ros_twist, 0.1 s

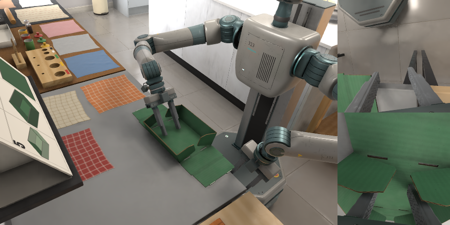R 569 -46 799, 0 59 -81, -100 0 0, 60. L 497 283 769, 0 -26 -97, -1 97 -26, 62. Base. Camera 1086 564 1549, -49 -60 -64, -79 61 4

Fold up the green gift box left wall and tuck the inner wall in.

right_twist: {linear: {x: 0.000, y: 0.000, z: 0.000}, angular: {x: 0.00, y: 0.00, z: 0.00}}
right_gripper: {position: 0.060}
left_twist: {linear: {x: 0.000, y: -0.003, z: 0.015}, angular: {x: 0.00, y: 0.00, z: 0.00}}
left_gripper: {position: 0.063}
cmd_vel: {linear: {x: 0.000, y: 0.000}, angular: {z: 0.00}}
